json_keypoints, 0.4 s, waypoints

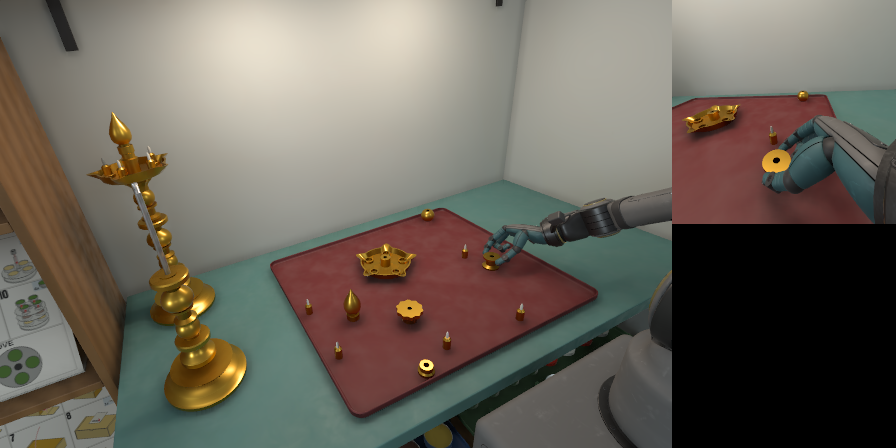R 477 -161 893, 14 75 -64, 98 -18 0, 20, tips 13 16 105, 13 61 106, 5 37 63. Base. Camera -24 417 1378, 82 -33 -47, -42 -90 -10
{"arm": {"points": [460.2, -252.0, 970.1, 456.7, -157.8, 893.1, 496.4, -165.1, 892.9], "thumb": [12.6, 15.6, 104.6], "index": [12.7, 60.5, 105.7], "middle": [5.3, 36.5, 62.9]}, "base": [0.0, 0.0, 0.000]}

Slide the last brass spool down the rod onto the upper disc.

{"arm": {"points": [460.8, -250.9, 977.4, 465.3, -158.3, 900.3, 488.9, -162.6, 900.2], "thumb": [13.7, 28.3, 102.0], "index": [13.6, 49.9, 102.9], "middle": [5.4, 36.5, 59.3]}, "base": [0.2, 0.0, 0.000]}
